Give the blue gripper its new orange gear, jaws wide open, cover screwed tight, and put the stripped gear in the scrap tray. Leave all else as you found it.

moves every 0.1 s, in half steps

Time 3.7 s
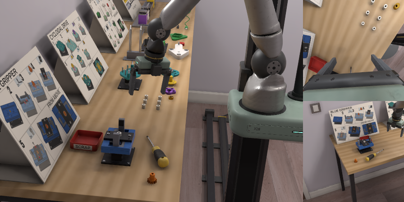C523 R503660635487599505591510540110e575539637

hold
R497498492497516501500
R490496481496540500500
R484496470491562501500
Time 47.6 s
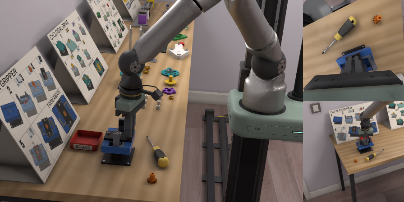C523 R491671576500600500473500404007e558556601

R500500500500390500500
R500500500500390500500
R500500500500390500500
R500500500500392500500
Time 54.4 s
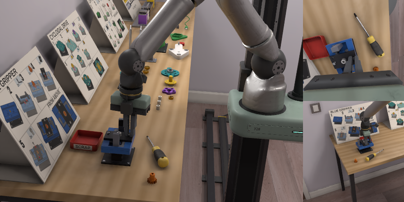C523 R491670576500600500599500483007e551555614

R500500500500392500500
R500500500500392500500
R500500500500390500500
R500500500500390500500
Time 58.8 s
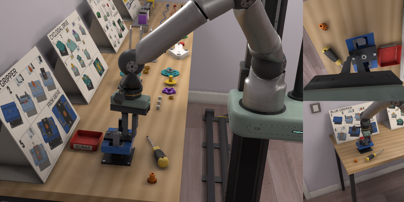C523 R491670576500600500403500525016e564560588

R500500500500574500484
R500500500502544501500
R500502500502508501500
R500502500500456500500
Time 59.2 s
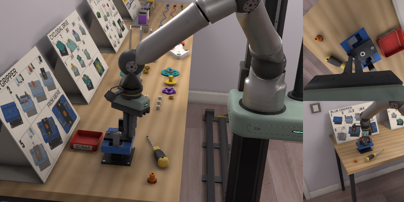C523 R491670576500600500415500553007e566562585

R500502500500412500500
R500502500500392500500
R500502500500390500500
R500502500501390498500
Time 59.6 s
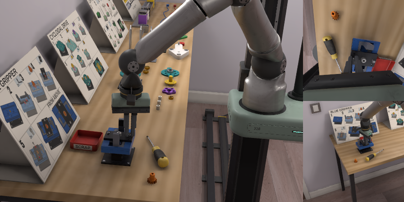C523 R491670576499600500401499486007e563559591

R500502500501390498500
R500502500498390499500
R500502500498390499500
R500502500500390500500
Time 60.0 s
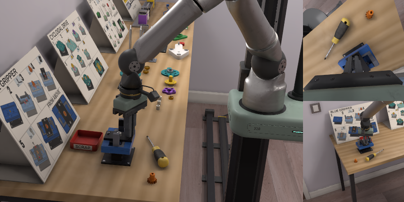C523 R491670576500600500454500411007e559557599

R500502500500390500500
R500502500500392500500
R500502500500390500500
R500502500500390500500
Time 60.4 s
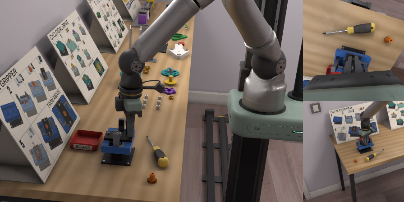C523 R491670576500600500535500406007e556555605

R500502500501392498500e480500535
R500502500501392498500
R500500500500390500500
R500502500500390500500
